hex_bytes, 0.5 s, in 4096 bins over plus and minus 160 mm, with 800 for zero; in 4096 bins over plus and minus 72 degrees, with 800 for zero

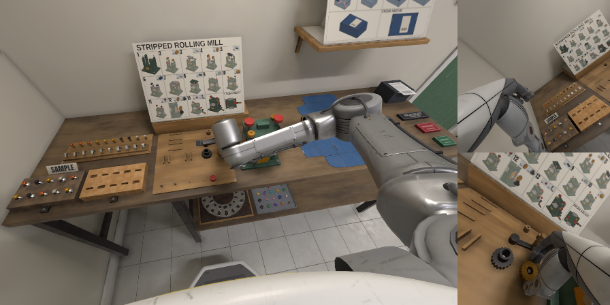R -26 577 475, 1 100 0, -5 0 100, 46, tips 13 20 134, 26 82 136, 7 82 136, -11 43 71. L -568 154 219, 0 100 0, 16 0 -99, 104, tips 9 10 133, 25 -112 135, 6 -113 135, -11 -113 131. Base. Head -9 51. Camera 600, 0 78 62, 100 0 0

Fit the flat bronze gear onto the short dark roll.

8067FE84480280B80092580A81B8008007E68008007E6800800800800800800800800800800000800800800800800800800800800800800800800800800800800
